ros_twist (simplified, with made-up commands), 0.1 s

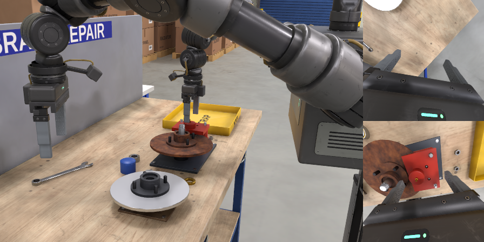R 460 -358 139, 0 0 -100, -11 -99 0, 103. L 620 313 271, 0 0 -100, -27 96 0, 110. Base. Camera 234 946 544, 19 -93 -31, -98 -21 3

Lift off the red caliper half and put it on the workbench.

right_twist: {linear: {x: -0.005, y: -0.002, z: -0.100}, angular: {x: 0.00, y: 0.00, z: 0.00}}
right_gripper: {position: 0.103}
left_twist: {linear: {x: 0.000, y: 0.000, z: 0.000}, angular: {x: 0.00, y: 0.00, z: 0.00}}
left_gripper: {position: 0.110}
cmd_vel: {linear: {x: 0.000, y: 0.000}, angular: {z: 0.00}}
